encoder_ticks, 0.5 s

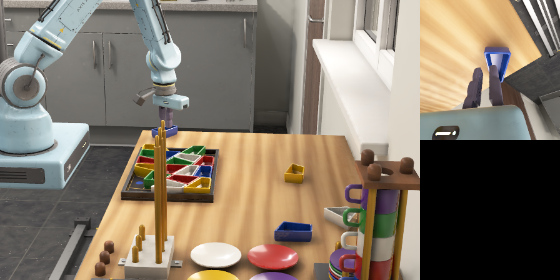R joints -30 35 6 124 -15 24 -20, 402 238 52, 0 0 -100, -84 53 0, 13. Torso joints 513. Base. Camera 633 -1724 678, -5 94 -33, 100 5 1
1705,2451,2114,3459,1875,2324,1816,13,513,0,0,2048

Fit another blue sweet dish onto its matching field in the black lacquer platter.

1697,2455,2110,3454,1879,2324,1830,13,513,0,0,2048
